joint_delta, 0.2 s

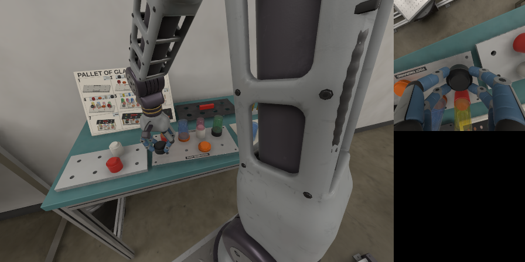R joints -10 10 126 -1 42 -45, 703 69 80, 3 0 -100, 56 83 1, 34, tips 19 -25 146, 18 25 146, -18 24 146, -18 -24 146. Torso joints 369. Base. Camera 300 146 467, 66 -39 -64, -51 -86 0

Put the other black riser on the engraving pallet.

R534526492509496460485t499512496i500482494m500484495r500517494 B500500500
